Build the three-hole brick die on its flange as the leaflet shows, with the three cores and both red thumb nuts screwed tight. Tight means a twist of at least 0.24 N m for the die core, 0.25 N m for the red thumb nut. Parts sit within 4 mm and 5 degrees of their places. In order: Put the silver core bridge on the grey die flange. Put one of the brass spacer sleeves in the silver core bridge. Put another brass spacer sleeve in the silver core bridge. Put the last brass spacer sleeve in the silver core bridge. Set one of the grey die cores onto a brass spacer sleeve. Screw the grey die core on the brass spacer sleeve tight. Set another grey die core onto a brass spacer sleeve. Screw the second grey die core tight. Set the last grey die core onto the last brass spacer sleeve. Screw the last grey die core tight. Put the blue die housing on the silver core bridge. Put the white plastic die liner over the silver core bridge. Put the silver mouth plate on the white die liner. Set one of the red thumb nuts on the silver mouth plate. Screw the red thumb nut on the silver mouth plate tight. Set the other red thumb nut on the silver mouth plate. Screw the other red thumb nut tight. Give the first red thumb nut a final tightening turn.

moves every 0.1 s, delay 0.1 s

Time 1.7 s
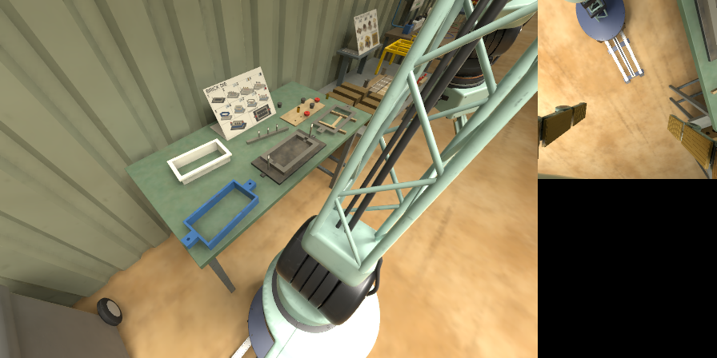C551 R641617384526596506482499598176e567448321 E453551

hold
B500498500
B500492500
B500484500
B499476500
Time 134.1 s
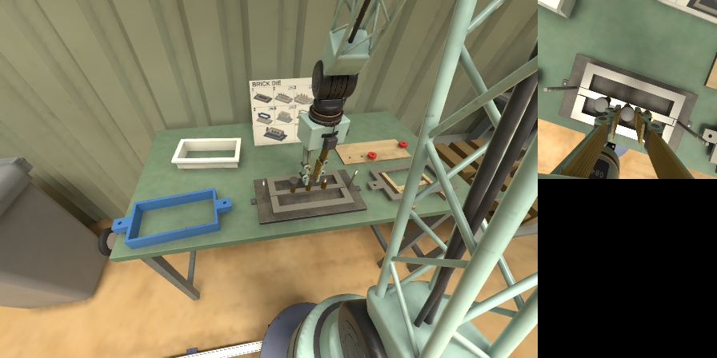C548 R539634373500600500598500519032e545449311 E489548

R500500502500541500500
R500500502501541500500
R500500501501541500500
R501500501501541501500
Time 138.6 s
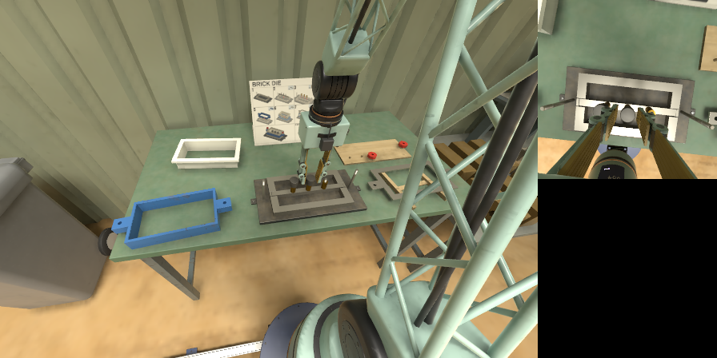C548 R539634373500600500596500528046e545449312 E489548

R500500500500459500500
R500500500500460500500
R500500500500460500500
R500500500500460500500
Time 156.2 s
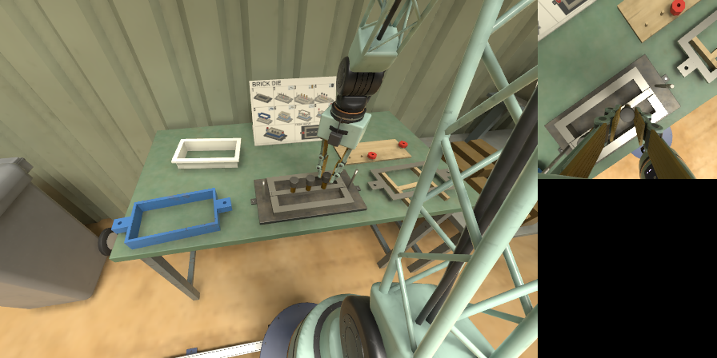C548 R555633376500600501573500432032e552449311 E489548

R499500500500539500500
R499500500500540501500
R499500500500540501500
R499500500500539501500
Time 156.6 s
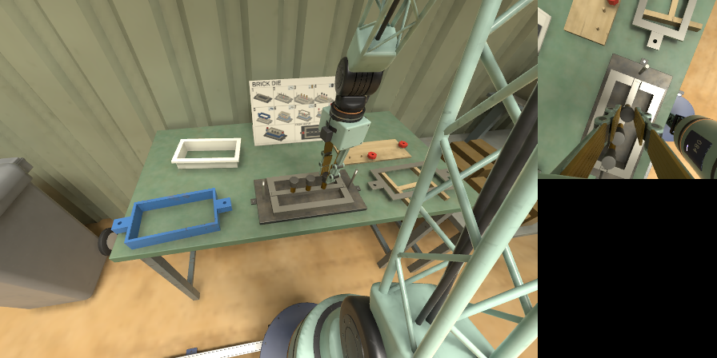C548 R555633376501600500523500403032e552449312 E489548

R499500500500539500500
R499500500500540500500
R499500501500540500500
R499500501500540501500
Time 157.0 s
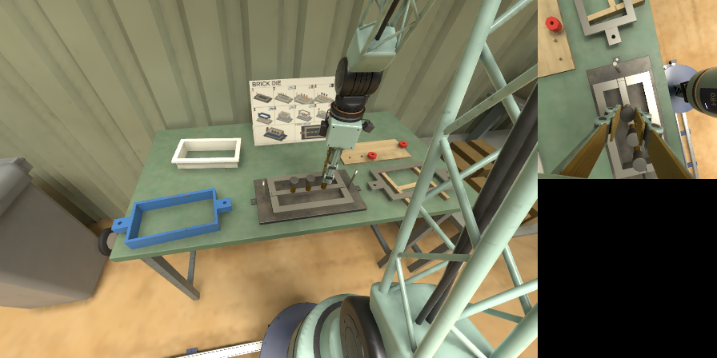C548 R555633376501600500464500407032e552449312 E489548

R499500501501539501500
R499500501501539500500
R499500501500540500500
R499500501500540500500
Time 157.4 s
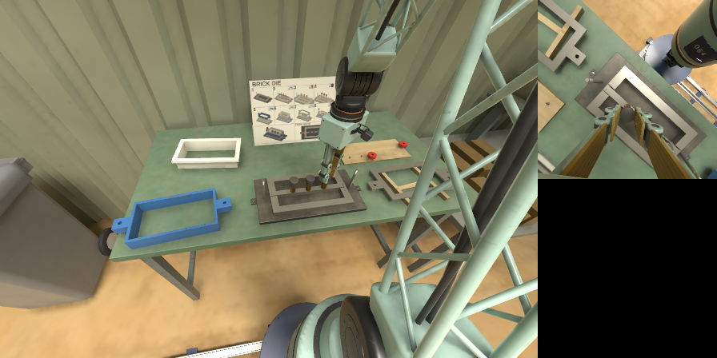C548 R555633376501600499418500443032e552449312 E489548

R500500501501537500500
R500500501501523500500
hold
R500500501500501500500
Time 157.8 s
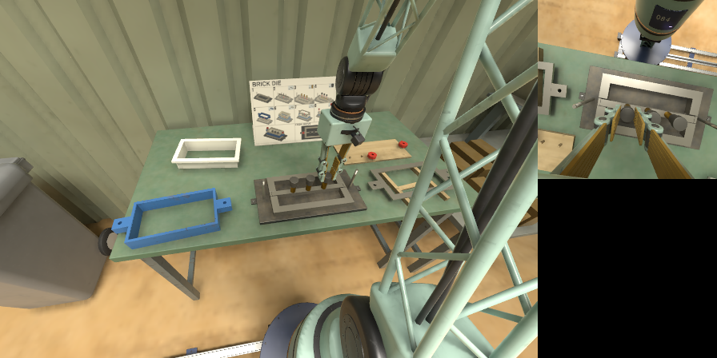C548 R555633376501600499402500482032e552449312 E489548

hold
R500500501500500500514
R500500501500499500500
R500500501501496500500
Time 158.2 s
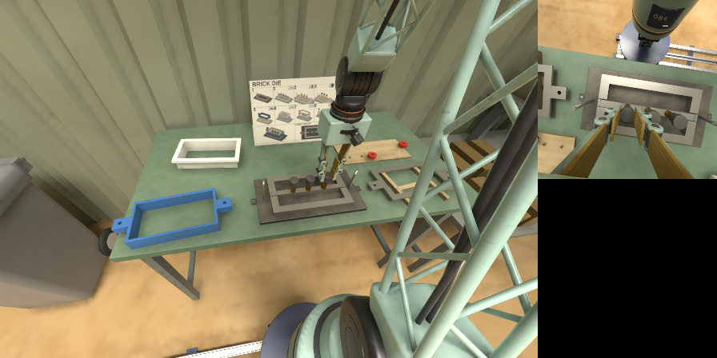C548 R555633376500600499402500483037e552449312 E489548

R500500500500482500500
R500500500500468500500
R500501500500460500500
R500500499500459500500
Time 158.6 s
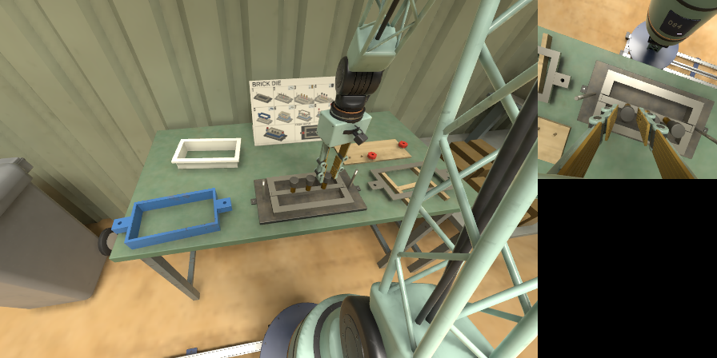C548 R555633376501600499412500452046e552449312 E489548

R500500500500459500500
R500500500500459500500
R500500500500459500500
R500500500500459500500
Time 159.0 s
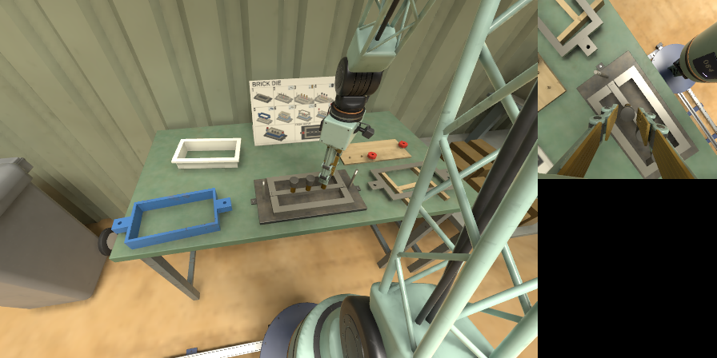C548 R555633376501600500457500410046e552449312 E489548

R500500500500459500500
R500500500500459500500
R500500500500459500500
R500500500500459500500
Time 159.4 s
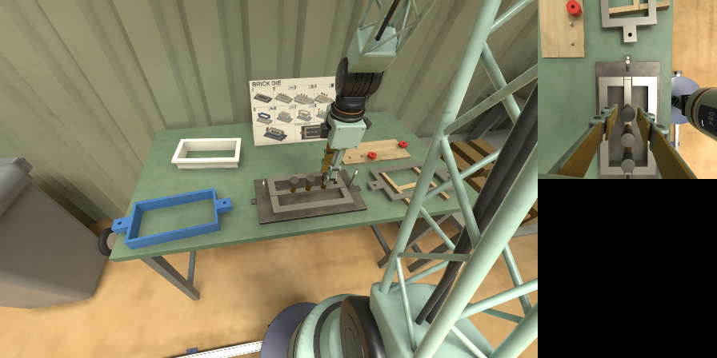C548 R555633376501600501517500401046e552449312 E489548

R500500500500459500500
R500500500500459500500
R500500500500459500500
R500500500500459500500
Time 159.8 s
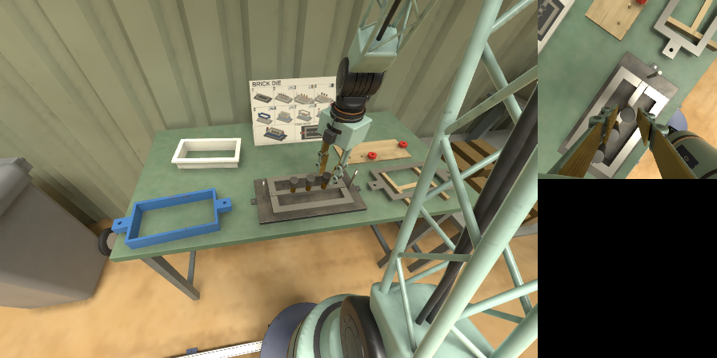C548 R555633376500600501571501429046e553449312 E489548

R500500500500459500500
R500500500500460500500
R500500500500459499500
R500500500500459499500
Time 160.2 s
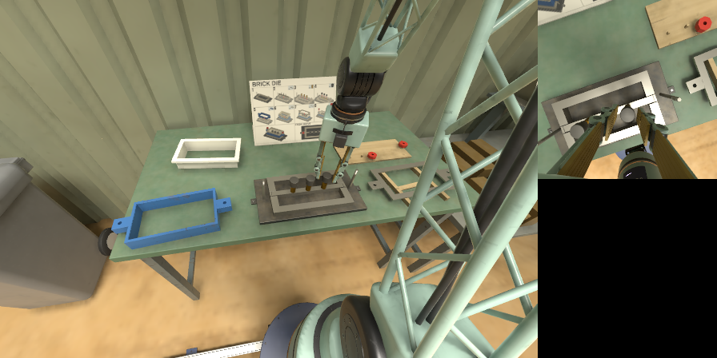C548 R555633376500600501599501483046e553449312 E489548

R500500500500459500500
R500500500500459500500
R500500500500460500500
R500500500500459500500
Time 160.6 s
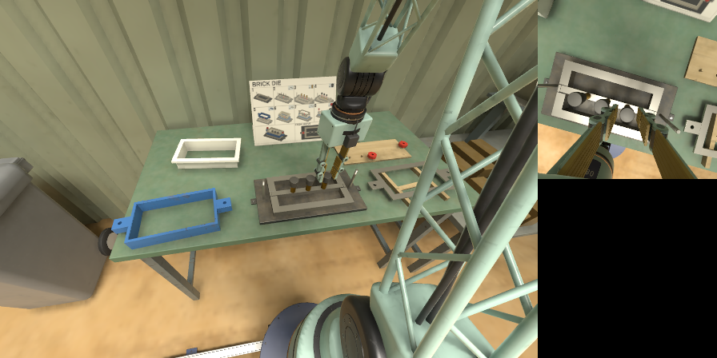C548 R555633376500600501590500544046e553449312 E489548

R501500500500459500500
R500500500500459500500
R500500500500459500500
R500500500500459500500
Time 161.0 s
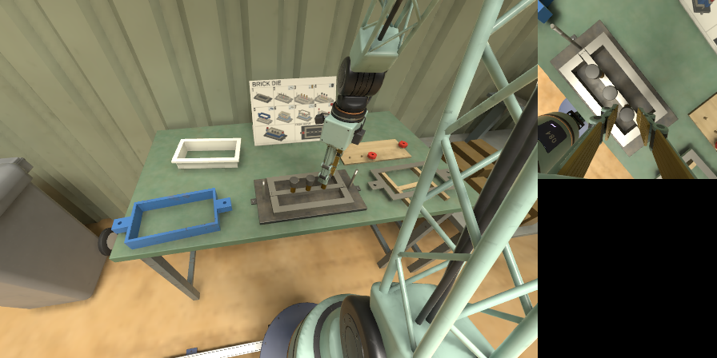C548 R555633376499600500548500588046e553449312 E489548

R500500500500459500500
R500500500500459500500
R500500500500459500500
R500500500500459500500
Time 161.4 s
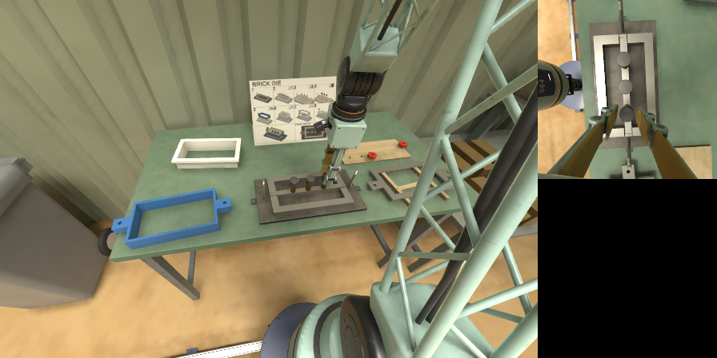C548 R555633376499600500488500599046e553449312 E489548

R500500500500459500500
R500500500500459500500
R500500500500459500500
R500500500501459500500
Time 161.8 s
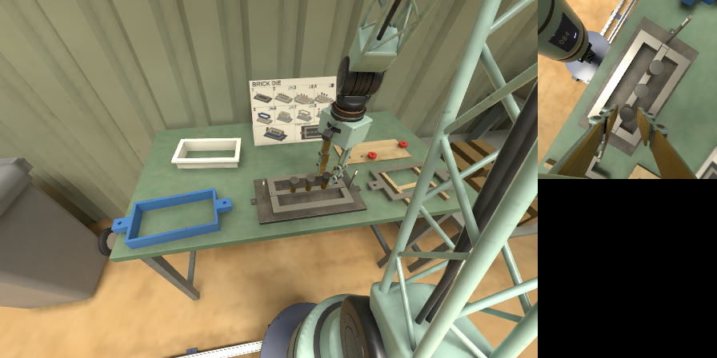C548 R555633376499600499433500574046e553449313 E489548

R500500500501459500500
R500500500500462500475
R500500500500477500500
R500500500500496500500
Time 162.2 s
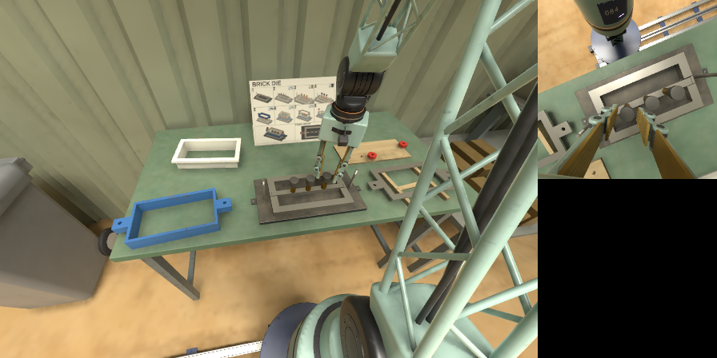C548 R555633376500600499403500526040e553449312 E489548

R500500500500518500500
R500500500500534500500
R500500500500541500500
R500500500500542500500
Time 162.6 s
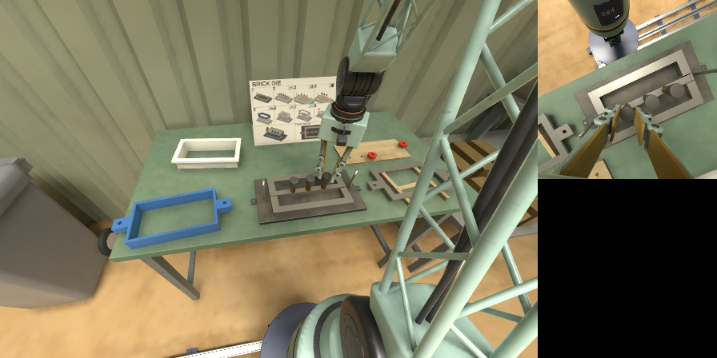C548 R555633376500600500416500554032e553449312 E489548

R500500500500542500500
R500500500500541500500
R500500500500541500500
R500500500500541500500
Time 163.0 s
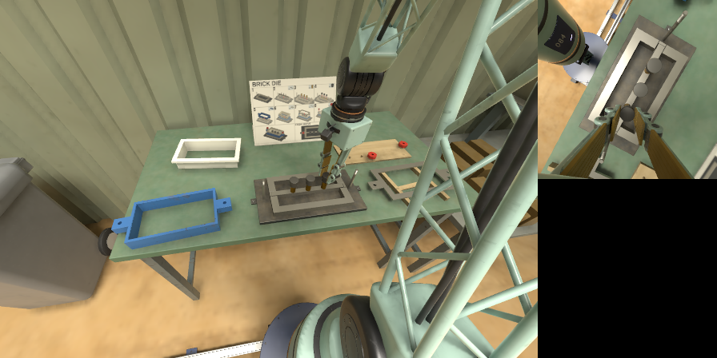C548 R555633376500600500463500593032e553449312 E489548

R500500500500542500500
R500500500500541500500
R500500500500541500500
R500500501500541501500
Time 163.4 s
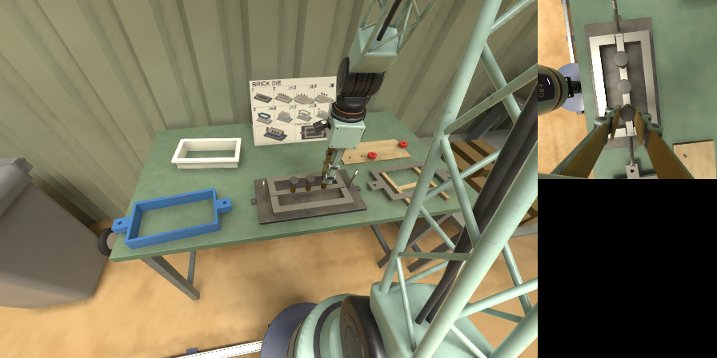C548 R555633376500600500524500597032e553449312 E489548

R500500501500541500500
R500500501500541500500
R500500501500541500500
R500500501501541500500
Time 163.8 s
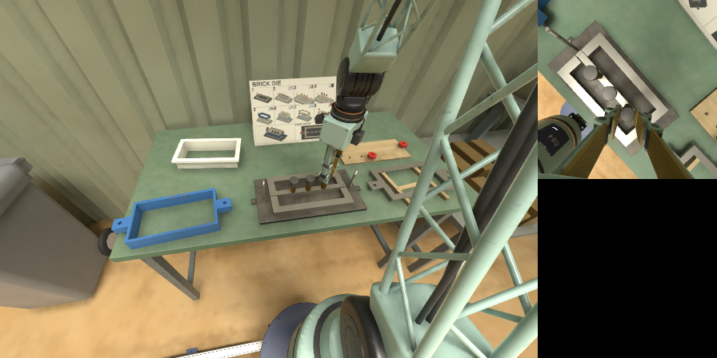C548 R555633376500600500576500565032e553449312 E489548

R500500501501541500500
R500500501500542500500
R500500501500541500500
R500500501501541500500
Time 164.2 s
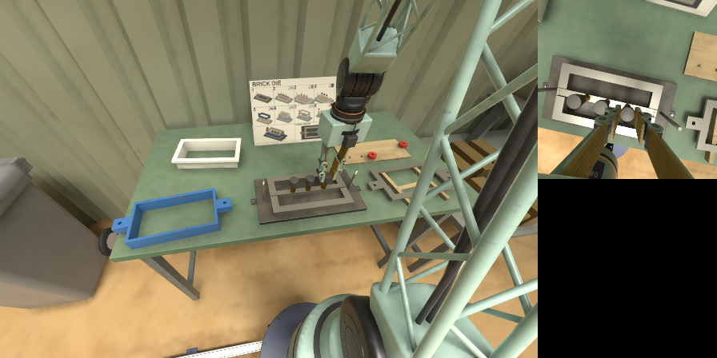C548 R555633376500600500600500508032e553449312 E489548

R500500501501541500500
R500500501500541501500
R501500501500541501500
R501500501501541500500
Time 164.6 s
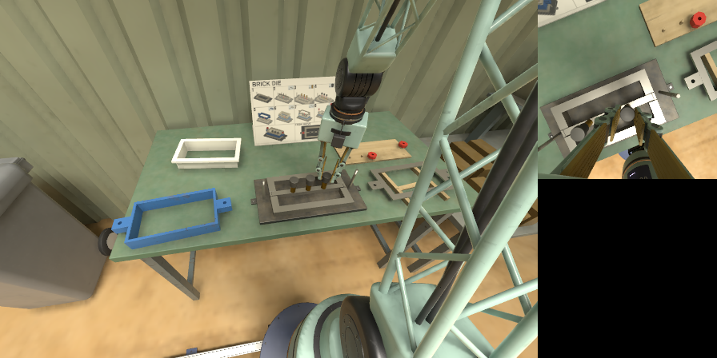C548 R555633376500600500586500449032e552449312 E489548

R501500501501541500500
R500500501500541500500
R500500501500541500500
R500500501501541500500
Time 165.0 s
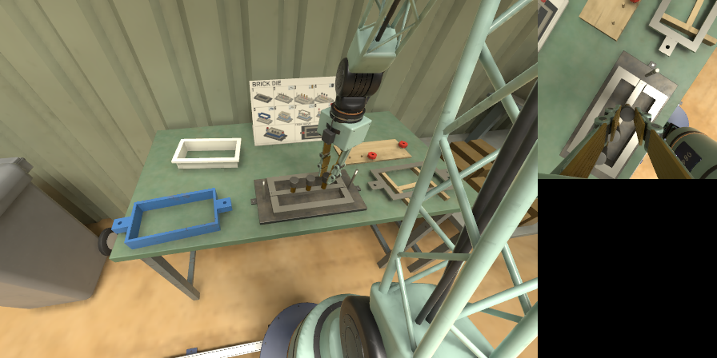C548 R555634376501600500541499409032e552449312 E489548

R501500500501541500500
R501500500500541500500
R501500501500541500500
R501500500500541500500
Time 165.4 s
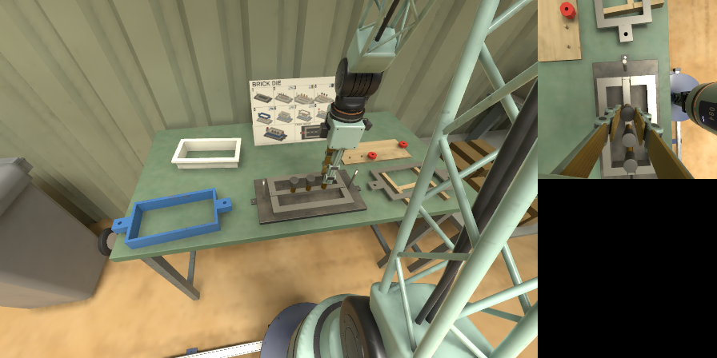C548 R555634376501600500481500402032e552449312 E489548

R500500500500541500500
R500500500500541500500
R500500500500541500500
R501500500500541500500
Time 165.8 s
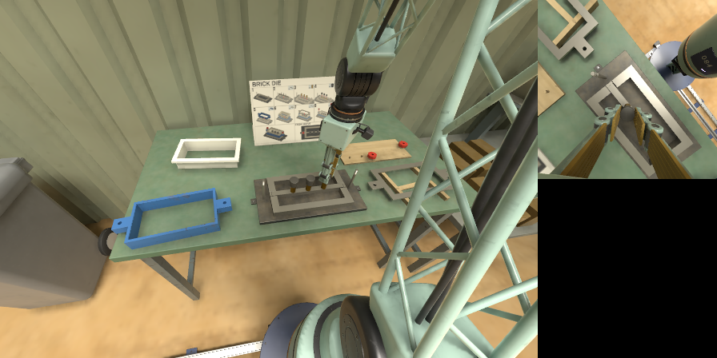C548 R555634376500600499427500431032e552449313 E489548

R500500500500541500500
R500500500500535500500
R500500500500519500500
hold
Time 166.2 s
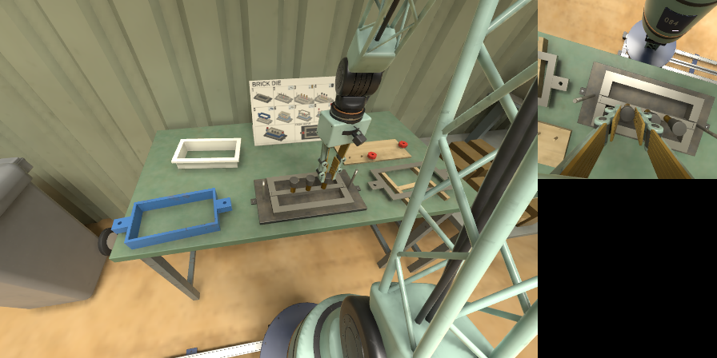C548 R555634376500600499402500479032e552449313 E489548

hold
R500500500500500500514
R500500500500496500500
R500500500500482500500
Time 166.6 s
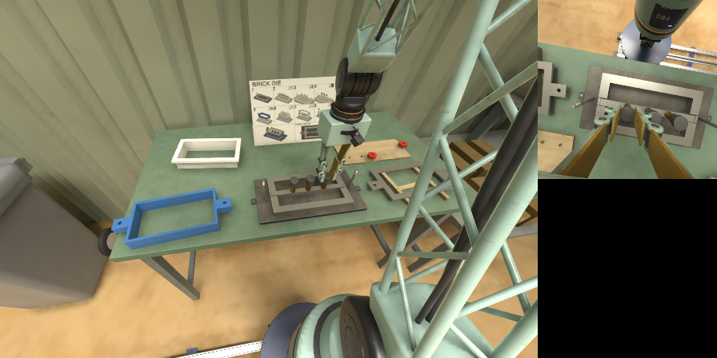C548 R555634376500600499402500480039e553449313 E489548

R500500500500466500500
R500500500500459500500
R500500500500458500500
R500500500500459500500
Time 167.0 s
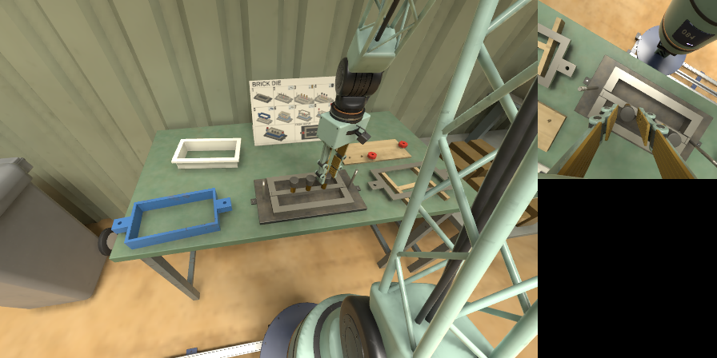C548 R555634376500600500423500436046e552449313 E489548

R500500500500459500500
R500500500500459500500
R500500500500459500500
R500500500500459500500
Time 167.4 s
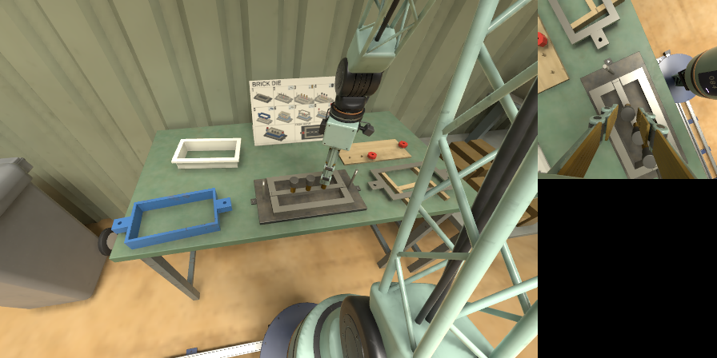C548 R555634376501600500475500403046e552449313 E489548

R500500499500459500500
R500500499500460500500
R500500500500459500500
R500500501500459500500
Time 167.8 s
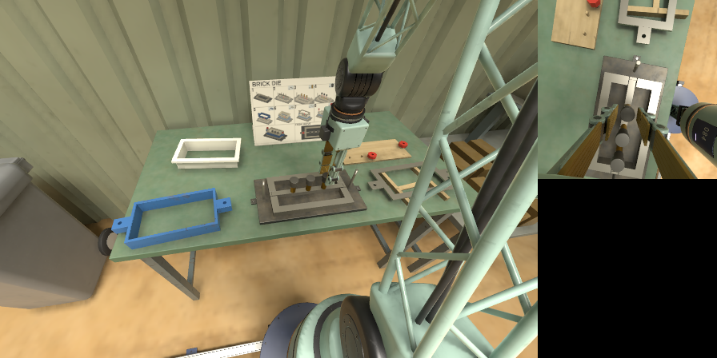C548 R555634376500600500535500406046e552449312 E489548

R500500500500459500500
R500500500500459500500
R500500500500459500500
R500500500500459500500
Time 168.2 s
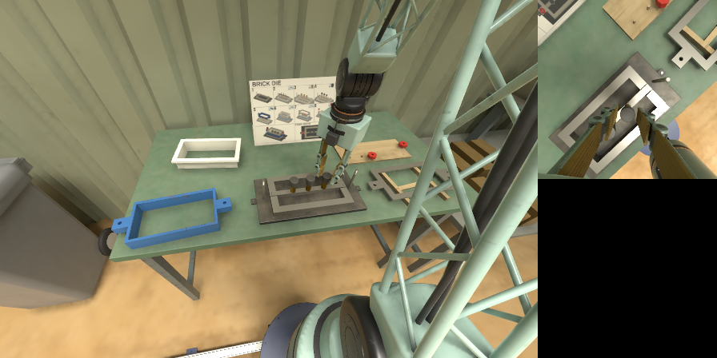C548 R555634376500600501583500444046e553449312 E489548

R500500500500459500500
R500500500500459500500
R500500500500459500500
R500500500500460500500
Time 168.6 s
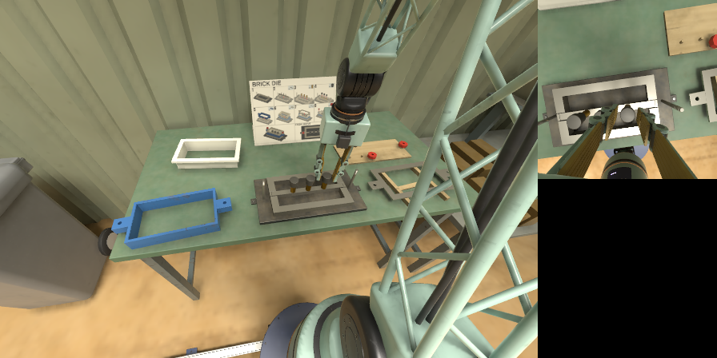C548 R555634376500600501600500503046e553449312 E489548

R500500500500460500500
R501500500500459500500
R501500500500459500500
R500500500500459500500
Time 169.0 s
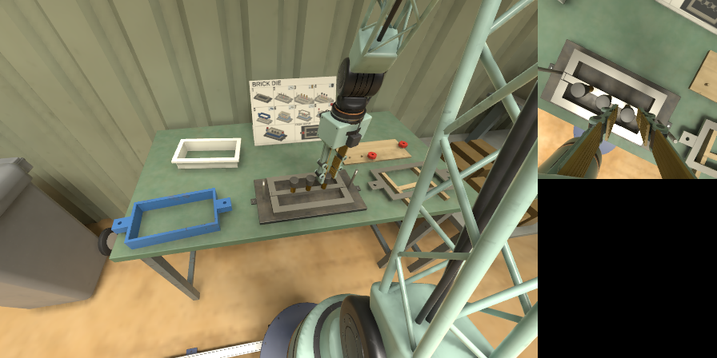C548 R555634376499600500580501560046e553449312 E489548

R500500500500459500500
R500500500500459500500
R500500500501459500500
R500500500501459500500
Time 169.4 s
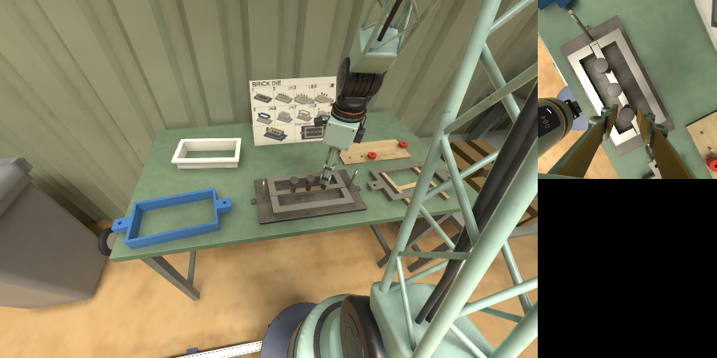C548 R555634376499600500531501595046e553449312 E489548

R500500499500459500500
R500500500500459499500
R500500500500459500500
R500500500500460500500
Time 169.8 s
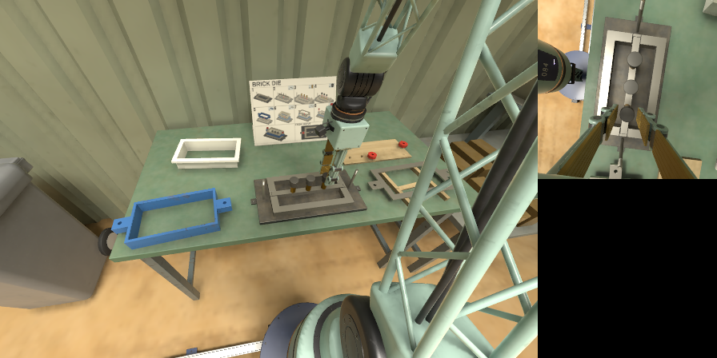C548 R555634376500600500470500595046e553449313 E489548

R500500501500460500500
R500500500500459500500
R500500500500459500500
R500500500500459500500
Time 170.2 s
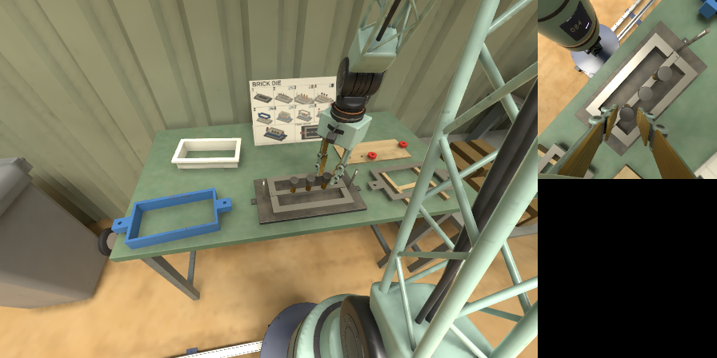C548 R555634376500600499420500560046e553450313 E489548

R500499500500466500475
R500500500500482500500
R500500500500502500500
R500500500500523500500
